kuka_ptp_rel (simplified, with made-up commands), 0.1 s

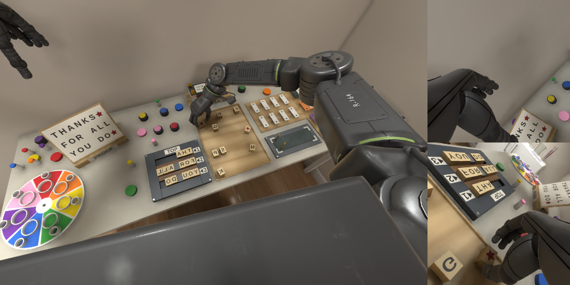R joints 80 25 -107 71 128 -54 -82, 515 -52 43, 0 0 -100, -32 95 0, 32, tips 13 18 104, 20 62 106, 5 61 105, -8 33 56, -18 33 50. L joints 148 62 -125 117 91 -71 52, 482 260 393, 0 0 -100, -100 0 0, 81, tips 13 10 103, 18 -89 104, 3 -90 105, -11 -90 102, -24 -88 86. Torso joints 739. Base. Head -13 61. Camera 118 -13 590, 47 -10 -88, -22 -98 0

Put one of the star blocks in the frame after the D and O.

R: PTP_REL {A1 -0.23, A2 -0.16, A3 -0.13, A4 -0.31, A5 0.11, A6 0.15, A7 -0.30}
R: GRIP(31.3)
